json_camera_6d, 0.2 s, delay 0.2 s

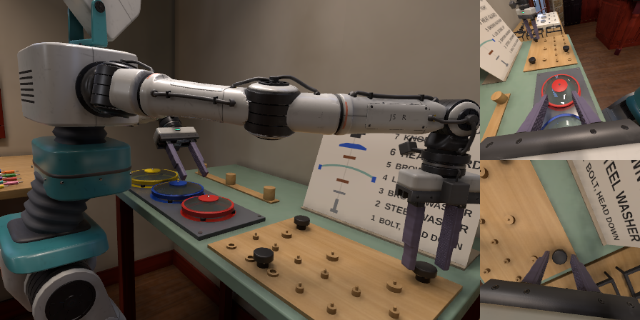R 338 184 551, -5 98 19, 100 4 8, 54. L -134 38 879, 45 77 -45, -77 9 -63, 60. Base. Camera 308, 4 -98 -19
{"right": {"position": [0.338, 0.184, 0.551], "rotation": [-0.075, -0.192, 0.979, 0.996, 0.038, 0.084], "gripper": 0.054}, "left": {"position": [-0.134, 0.038, 0.879], "rotation": [0.440, -0.635, -0.635, -0.775, 0.090, -0.626], "gripper": 0.060}, "base": [0.000, 0.000, 0.000]}

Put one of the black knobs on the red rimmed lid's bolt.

{"right": {"position": [0.338, 0.192, 0.552], "rotation": [-0.075, -0.193, 0.978, 0.996, 0.037, 0.084], "gripper": 0.054}, "left": {"position": [-0.134, 0.038, 0.879], "rotation": [0.440, -0.635, -0.635, -0.775, 0.090, -0.626], "gripper": 0.060}, "base": [0.000, 0.000, 0.000]}
